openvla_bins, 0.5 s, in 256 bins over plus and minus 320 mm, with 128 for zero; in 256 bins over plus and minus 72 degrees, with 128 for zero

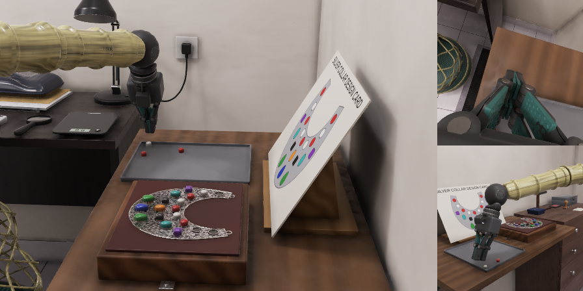R -175 -60 1523, 2 71 71, 100 4 -8, 0. Base. Camera 1380, 1 -94 -35

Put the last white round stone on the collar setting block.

127 131 130 128 127 128 0 128 128 128
